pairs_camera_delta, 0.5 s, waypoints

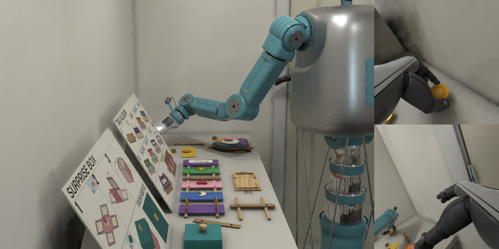R 398 -155 1986, -89 42 -19, -38 -44 81, 96, tips 15 -12 123, 21 106 124, 4 106 125. L -151 74 1933, -53 73 43, 44 -19 87, 21, tips 15 -21 124, 16 -71 125, 6 -44 66. Base. Camera 552, -2 -97 -24

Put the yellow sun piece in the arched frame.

R: position x=+0 y=+0 z=+0 | L: position x=+27 y=-61 z=-11 rotation rx=+0.0 ry=+3.5 rz=+1.2 grip=-15 thumb thumb_x=+1 thumb_y=-13 thumb_z=-2 index index_x=+1 index_y=+13 index_z=-3 middle middle_x=+0 middle_y=-1 middle_z=-3 | base forward=+0 left=+0 turn_left=+0.0
